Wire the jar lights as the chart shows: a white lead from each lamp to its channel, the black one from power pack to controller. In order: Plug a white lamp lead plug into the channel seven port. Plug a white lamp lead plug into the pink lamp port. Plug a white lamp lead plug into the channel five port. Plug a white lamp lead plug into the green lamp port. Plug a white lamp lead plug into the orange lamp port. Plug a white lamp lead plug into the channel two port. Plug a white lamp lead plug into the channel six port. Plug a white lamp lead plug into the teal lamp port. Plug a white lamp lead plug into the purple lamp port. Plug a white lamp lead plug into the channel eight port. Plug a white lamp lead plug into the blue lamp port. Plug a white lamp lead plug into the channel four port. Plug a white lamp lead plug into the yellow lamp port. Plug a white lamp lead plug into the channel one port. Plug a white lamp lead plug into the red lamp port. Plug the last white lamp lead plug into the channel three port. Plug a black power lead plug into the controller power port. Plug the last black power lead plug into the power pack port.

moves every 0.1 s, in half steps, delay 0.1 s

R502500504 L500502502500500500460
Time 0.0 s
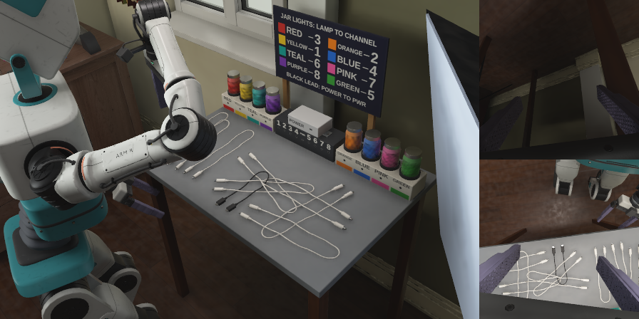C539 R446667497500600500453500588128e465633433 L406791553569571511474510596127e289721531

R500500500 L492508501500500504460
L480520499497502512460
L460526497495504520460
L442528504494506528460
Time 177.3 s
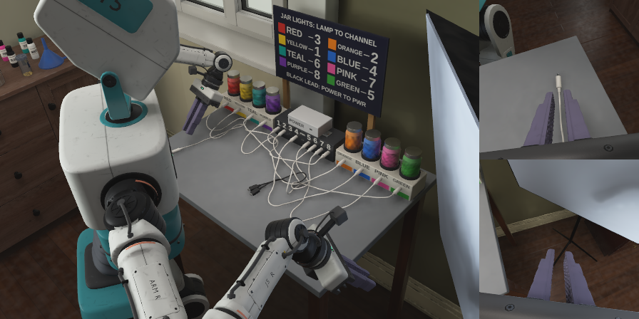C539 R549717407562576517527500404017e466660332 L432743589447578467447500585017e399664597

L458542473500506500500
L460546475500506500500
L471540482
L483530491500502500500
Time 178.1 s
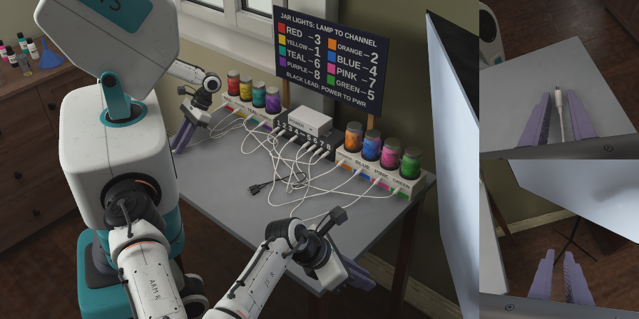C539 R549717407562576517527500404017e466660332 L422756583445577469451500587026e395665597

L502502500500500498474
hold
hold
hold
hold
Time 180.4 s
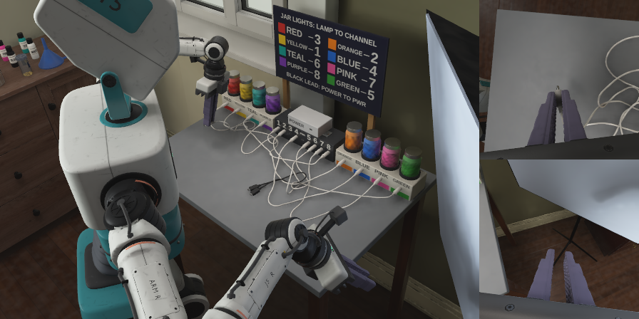C539 R549717407562576517527500404017e466660332 L460729583484599502563509577011e398661597

L603496496520590473500
L603504496526590478500
L603516496531590482500
L603522494535588487500
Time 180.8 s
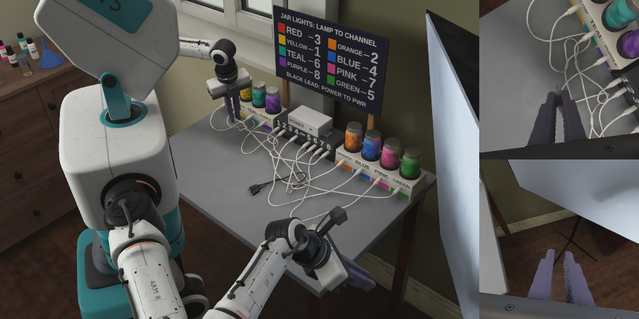C539 R549717407562576517527500404017e466660332 L480728583507598519596488527011e405661598

L603528492541586489500
L599534491547582491500e559508492
L593538491548574496500e561514488
L579540492542560497500e555522486
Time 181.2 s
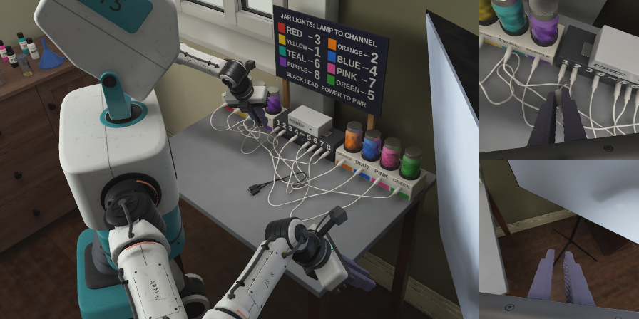C539 R549717407562576517527500404017e466660332 L502734581531588535590485458011e418663597

L553550494532542500500e543522487
L530552498520524499500
L514548501508510499500
L506536504
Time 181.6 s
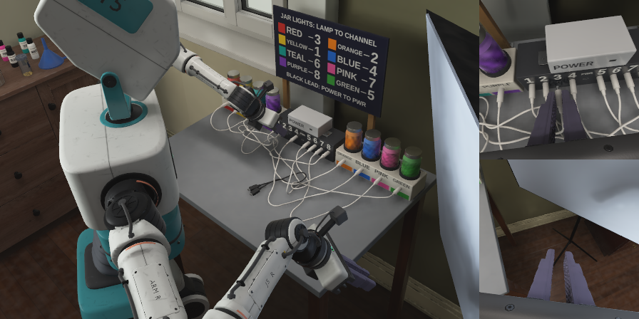C539 R549717407562576517527500404017e466660332 L516745580545578544569500428011e429668594

L505520508500500500500
L506508506
hold
hold
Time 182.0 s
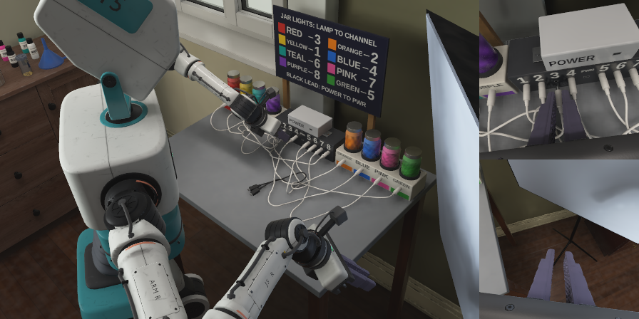C539 R549717407562576517527500404017e466660332 L517749581546577544569500428011e430669594

L500500500
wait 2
L504500504500502500500
L507500509
L509498511
L509498509
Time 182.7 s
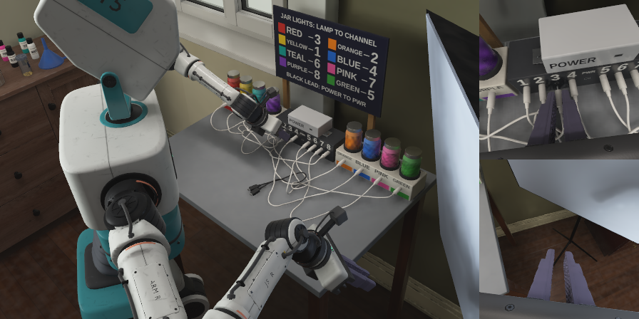C539 R549717407562576517527500404017e466660332 L518749582546578543568500427011e430669594

L511498511502500498500
L515496517
L520492522504500496500
L524492526
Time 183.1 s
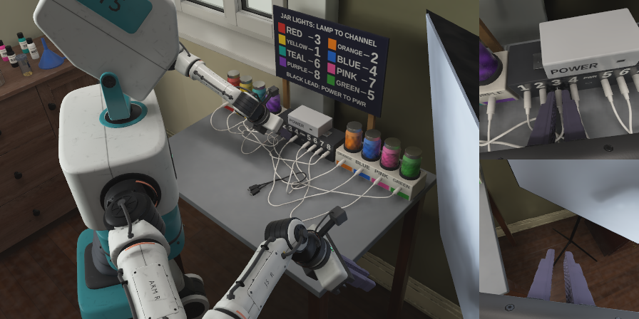C539 R548717406562576517527500404017e466660332 L519748584546578543568500427011e430669593

L524490526506498494500
L520490524
hold
L518490521
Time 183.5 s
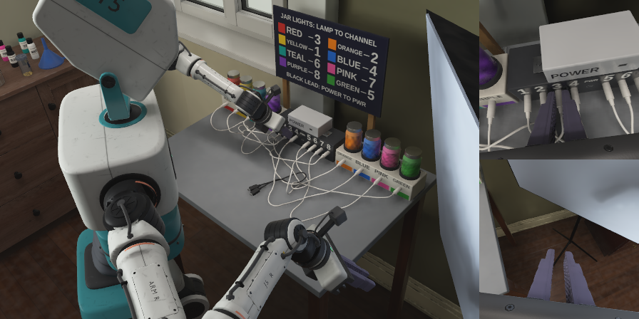C539 R548717406562576517527500404017e466660332 L520748585545578543568501427011e431669593

L513494515504500494500
L506498506502500496500
L502500500500500496500
L498502496
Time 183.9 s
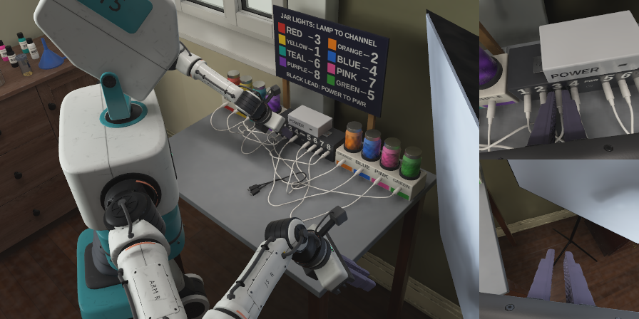C539 R549717407562576517527500404017e466660332 L520748585546578543568500427011e430669593

L496502496500502500500
hold
hold
L496502496498500500510
L496502496498500500506
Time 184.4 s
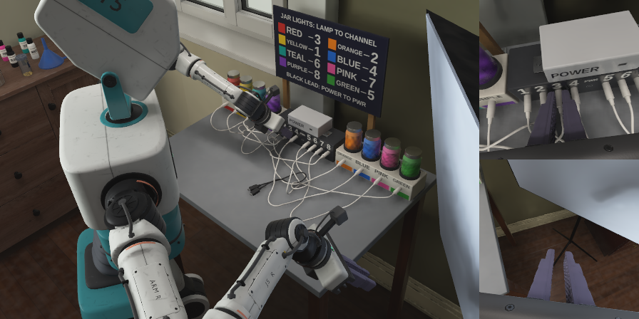C539 R549717407562576517527500404017e466660332 L520748585546577543568500427011e430669594

hold
hold
hold
L498500498
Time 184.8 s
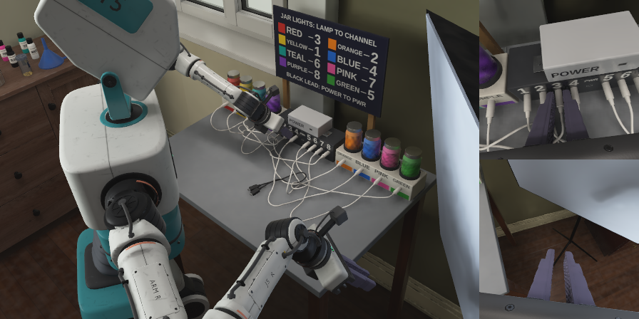C539 R549717407562576517527500404017e466660332 L520749584547577543568500427017e430669594

hold
L496494496
L493486491
L483472485
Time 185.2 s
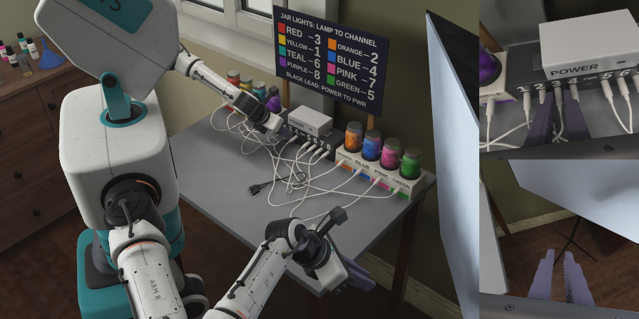C539 R549717407562576517527500404017e466660332 L519748583546578543568500427017e430669594

L476460478498498500500
L478464476492490499500
L484478477482478499500
L486490473466460497500
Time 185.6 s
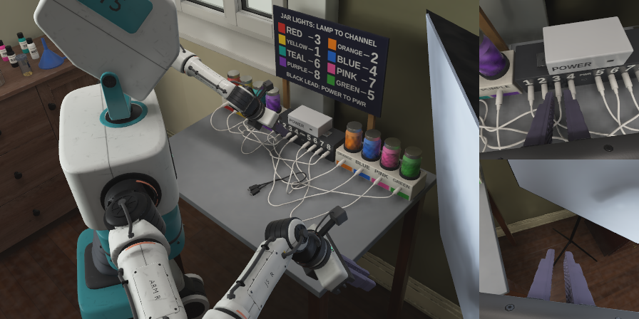C539 R549717407562576517527500404017e466660332 L515741578545579542572496431017e427667595

L486494467456442497500
L483496463452430498500e525494492
L481498458450422502500
L483498457452416504500
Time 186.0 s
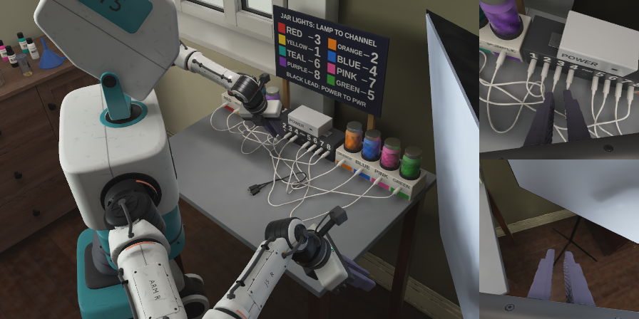C539 R549717407562576517527500404017e466660332 L512739572532589532592479467017e430666594

L481500455457414509500
L481500453463414511500
L480500450467412516500
L480502450470410520500e535504483
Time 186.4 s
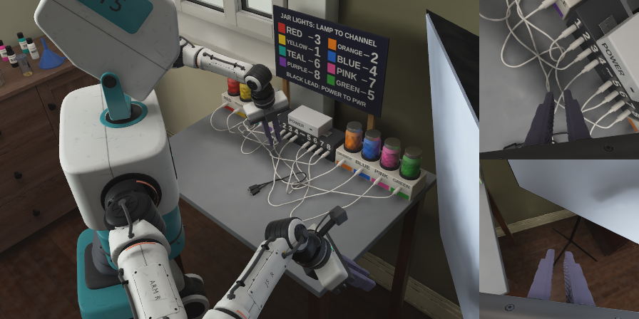C539 R549717407562576517527500404017e466660332 L507739560509599513589486544017e438669591

L484500451476410524500
L484500449482410529500
L484502447486410531500
L486502449491412535500
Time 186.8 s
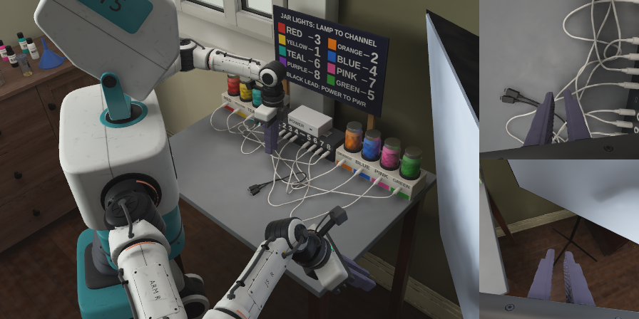C539 R549717407562576517527500404017e466660332 L504739551490599496547508588017e444670587

L488502449495414540500e538510473
L490502447501416542500e538508471
L490502449505420544500e538512469
L491502457505432540500
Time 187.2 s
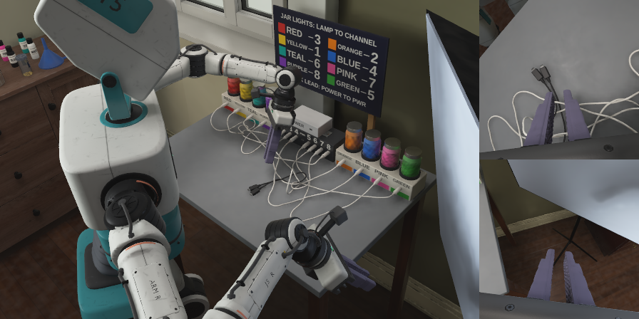C539 R549717407562576517527500404017e466660332 L501740537468592477471514595017e454673580

L494502467505448534500
L497502480504468522500
L499502490503484510500
L498502498502494504500
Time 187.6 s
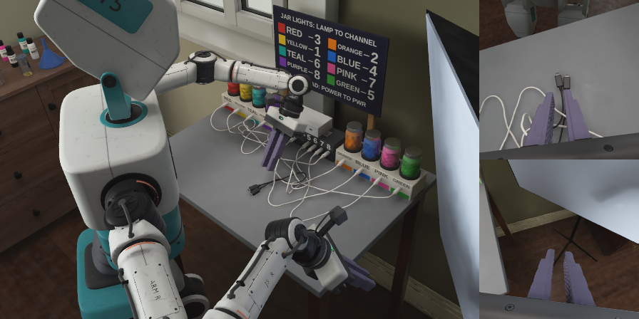C539 R549717407562576517527500404017e466660332 L500740531457584467439501580017e457675576

L500500500
hold
hold
L496502498498500500508
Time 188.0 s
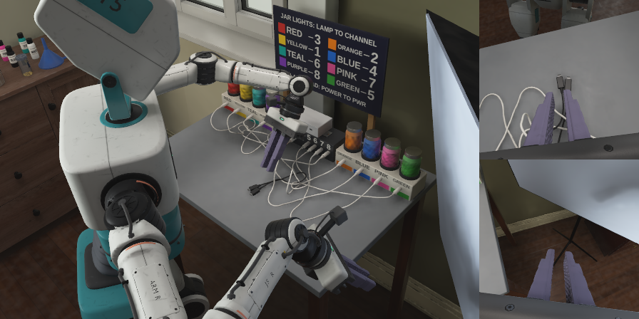C539 R549717407562576517527500404017e466660332 L500740531457584466438500579017e458675576

L490508493498500502500
L479516484496500506500
L466526475491498511500
L452534468487496515500
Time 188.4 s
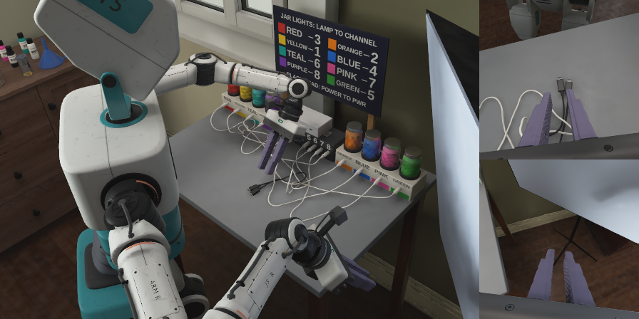C539 R549717407562576517527500404017e466660332 L497742529455582465438500579025e457677576

L448538464487498515500
L454536469489498513500
L466534475491498511500
L481528487e498512496
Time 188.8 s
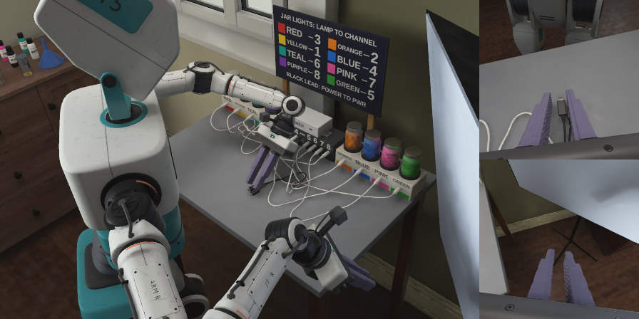C539 R549717407562576517527500404017e466660332 L486751521447573456436500577025e453686576

L490520493498500502500
L498512496
L500508500
L504504504
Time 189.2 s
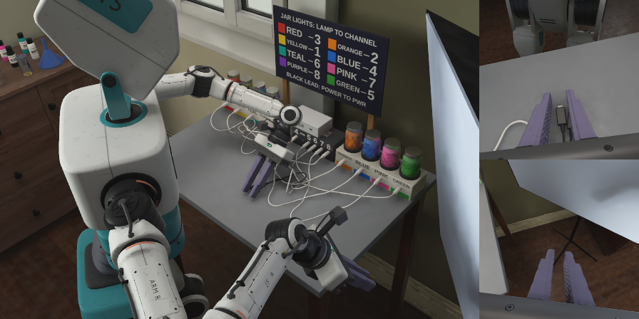C539 R549717407562576517527500404017e466660332 L484754520446571455436501577025e453686576

L508502507
L511500509
L515498511
L517500513
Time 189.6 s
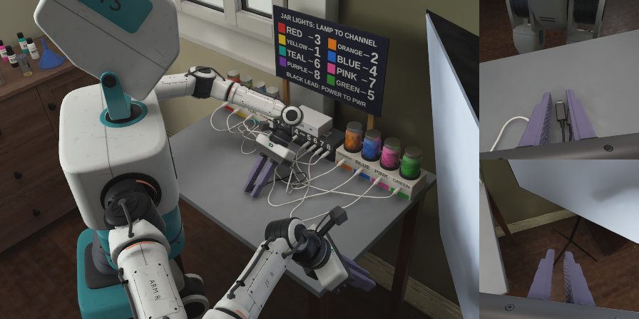C539 R549717407562576517527500404017e466660332 L486755521446571455436500577025e454687575

L517502513
L515502513
L513502511
L510502507
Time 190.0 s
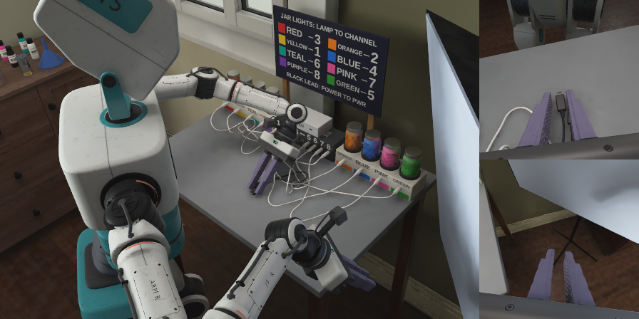C539 R549717407562576517527500404017e466660332 L490755524446570454436500577025e457686573

L504504502
L500506500
L496506498
hold
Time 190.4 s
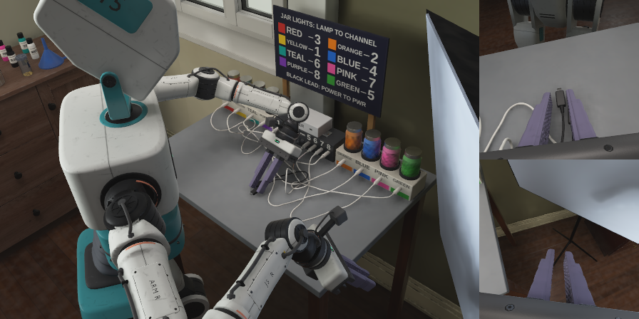C539 R549717407562576517527500404017e466660332 L490755524446571455436500577025e457686573

hold
hold
L498504500500500500475
hold
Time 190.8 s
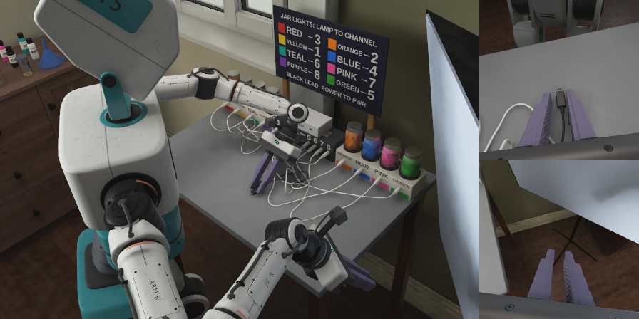C539 R549717407562576517527500404017e466660332 L490755524446571455436500577025e457686573

hold
hold
L500502500
hold
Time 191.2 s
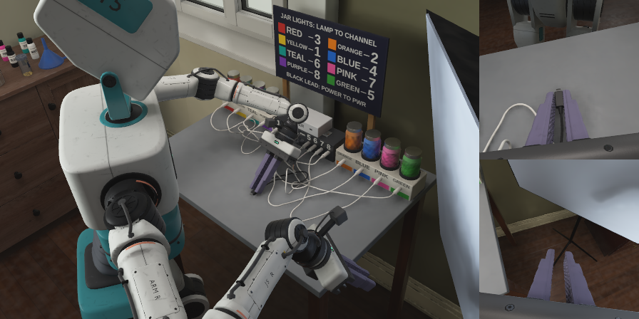C539 R549717407562576517527500404017e466660332 L490755524446571455436500577014e457687573

L500500500
L500492500
L500480500
L500460500
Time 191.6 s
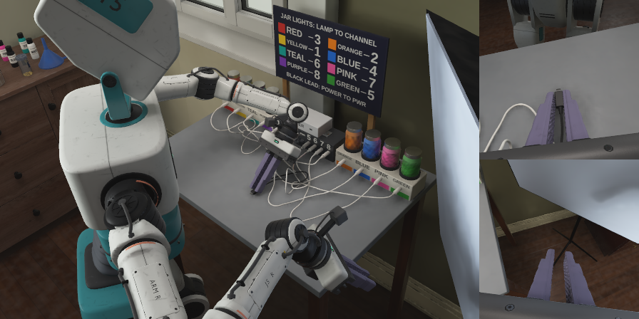C539 R549717407562576517527500404017e466660332 L490754524446571455436500577014e456686573

L502448502498502498500
L504450506497510490500
L507460515496522478500
L516464527493538463500e486466523
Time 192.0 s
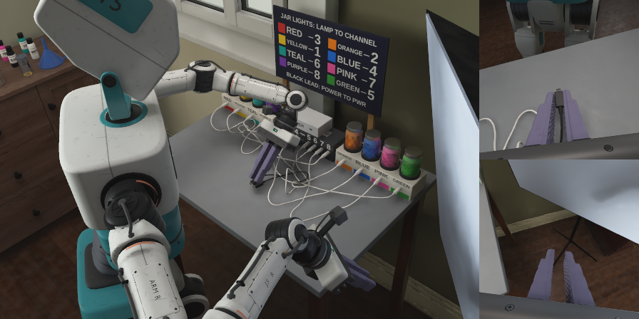C539 R549717407562576517527500404017e466660332 L491743526449575458443508582014e454681577

L521466536490554451500e484462525
L527466544492566445500
L531466546496574446500
L533468549502578448500
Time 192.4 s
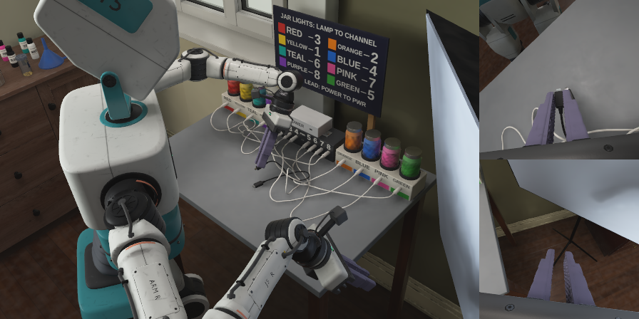C539 R549717407562576517527500404017e466660332 L496736534464589472486525596014e451675581

L533472549506580452500
L535478549509582457500
L537484549515584461500e477476518
L537490547521586465500e481480515
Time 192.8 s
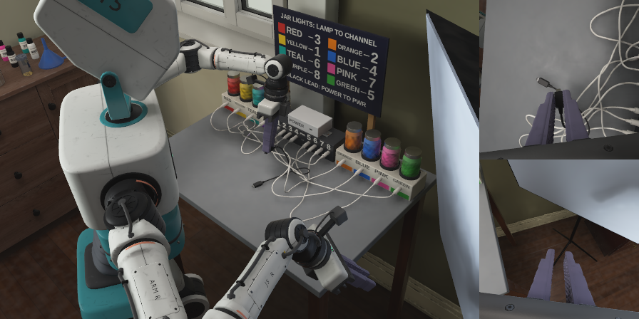C539 R549717407562576517527500404017e466660332 L504730546490599496559509580014e446668586

L537494547526586470500e479486514
L539500545530586474500e483490511
L541504545536586479500e479494512
L539510543541584483500e481498511
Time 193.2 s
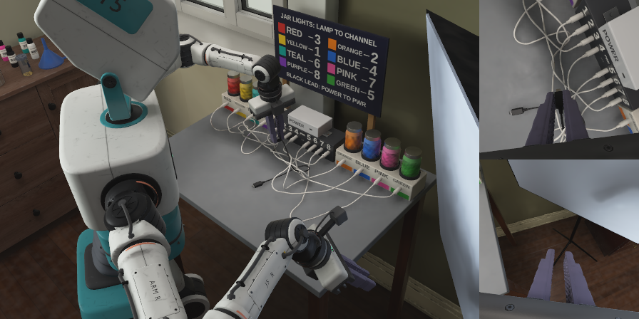C539 R549717407562576517527500404017e466661332 L511730555511598516593484533014e443666588

L537516541547582487500e487498507
L539522541551578492500
L539522539554574496500
L533526537556568498500
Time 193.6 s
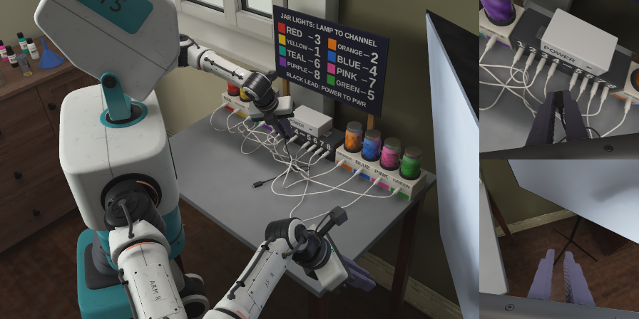C539 R549717407562576517527500404017e466660332 L521734566537585538589480459014e441666589

L530532530552558500500
L520540522540540501500
L513544513526524502500
L509544509512510501500
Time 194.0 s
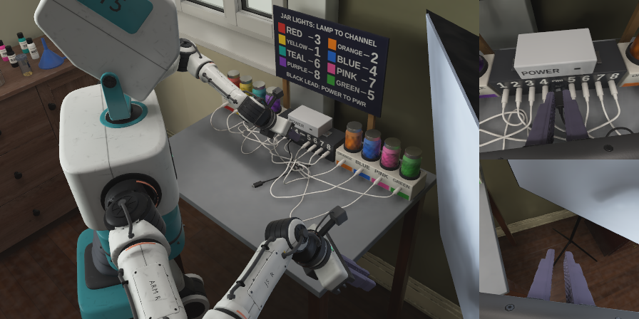C539 R549717407562576517527500404017e466660332 L526743571550572548570499429014e442670588

L506538506504502500500
L506520506
L506508504
L504502504
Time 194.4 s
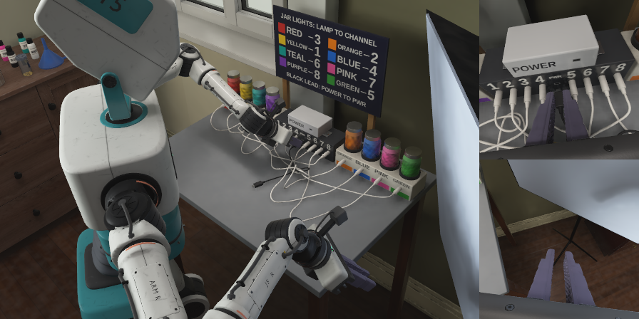C539 R549717407562576517527500404017e466660332 L527748572551571549569501428014e443673587

L502500502
hold
hold
L506498504500502498500
L509498509502502496500
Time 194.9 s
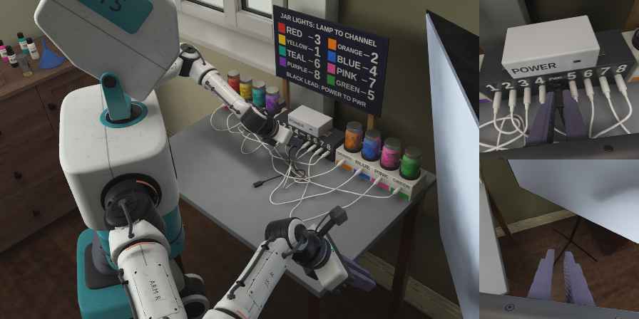C539 R549717407562576517527500404017e466660332 L527748572551571549569500428014e443673588

L507500509
L506502504
L504500504500500498500
L502500504
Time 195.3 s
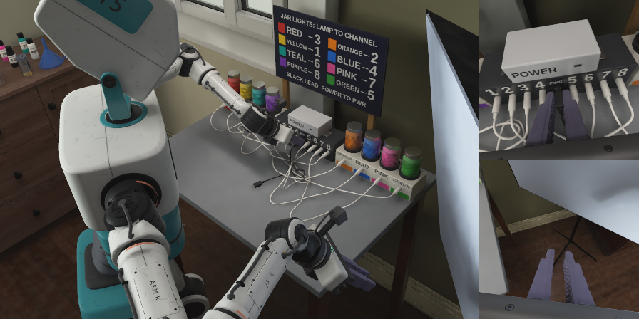C539 R549717407562576517527500404017e466660332 L529748573552570549569500427014e442673588

L502500506
L499500508
L501498508
L505498508
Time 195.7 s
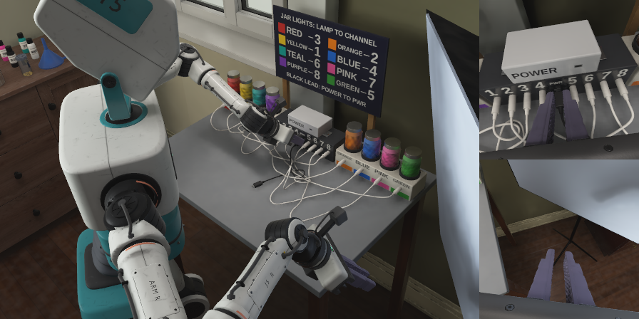C539 R549717407562576517527500404017e466660332 L529748574553569549568499427014e442673588

L511496515504498498500
L516492521504498496500
L520492524504498494500
L522490526
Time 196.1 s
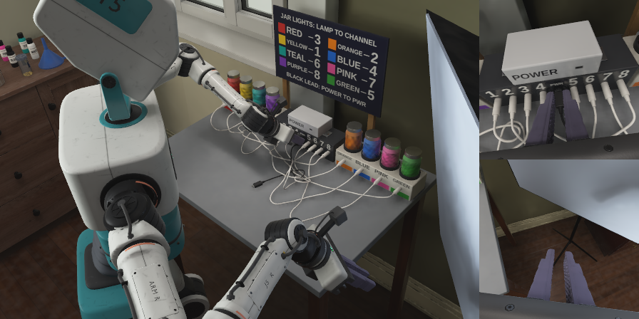C539 R548717406562576517527500404017e466660332 L529748574552570549568500427014e442673588

L518490521506498494500
L516490521
L511494513504500494500e504494498
L506496506502500496500
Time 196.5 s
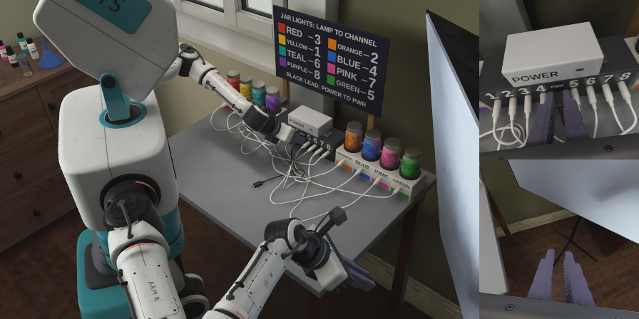C539 R548717406562576517527500404017e466660332 L530748575552570549569500427014e443672588

L502500500500500498500
L498502496500500500500
hold
hold
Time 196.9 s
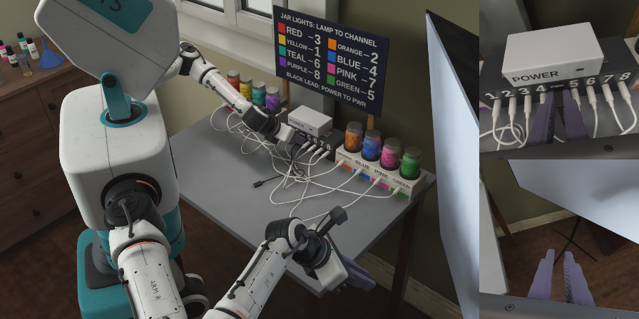C539 R549717407562576517527500404017e466660332 L530748575552569549569500427014e443672588

L498502496498502500510
L498502496498502500505
hold
L498502496500500502500
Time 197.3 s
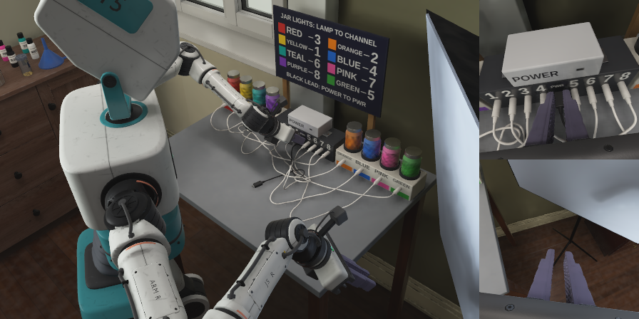C539 R549717407562576517527500404017e466660332 L530748575553569549569499427014e442672588

hold
hold
L496496498
L492492493
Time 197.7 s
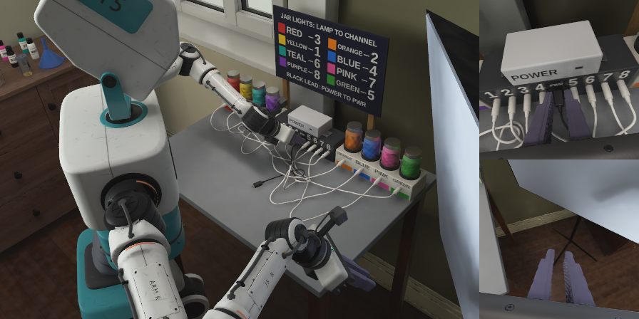C539 R549717407562576517527500404017e466660332 L529748574552570549569500427019e443672588

L487482487
L477468480
L474466476494496500500
L478474478486488499500
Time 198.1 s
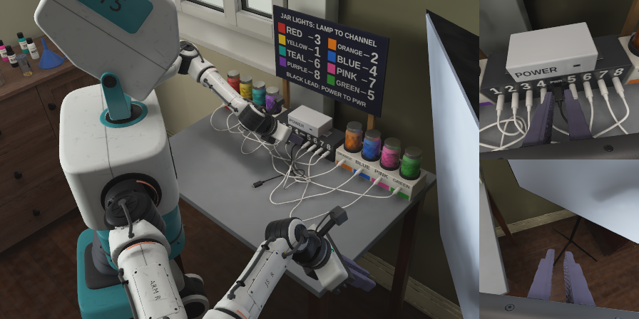C539 R549717407562576517527500404017e466660332 L526744571552570549568500427019e442670588

L481486481474474498500
L483494483460456499500
L481500483452442500500
L480502478448430502500
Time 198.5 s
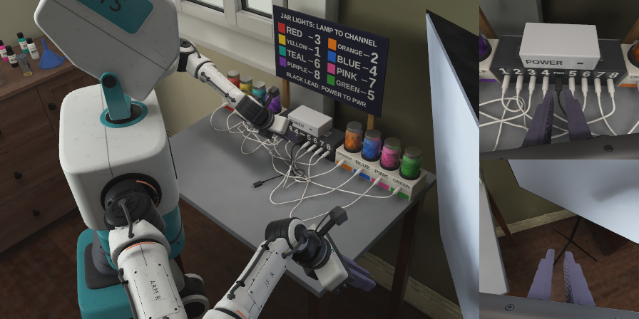C539 R549717407562576517527500404017e466660332 L521740567542580543585483449019e441670589

L478502474448424504500
L478500472451420508500e519500489
L476502472457418511500
L478500470463416515500
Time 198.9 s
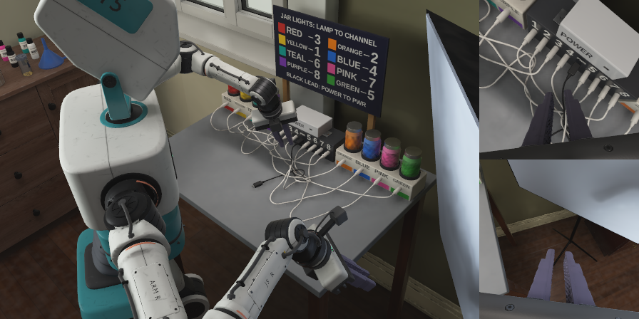C539 R549717407562576517527500404017e466660332 L517740561518595526597478513019e444671587

L476502468468414520500
L478502466476414524500
L478502468482414529500
L480500468486412531500e534508472
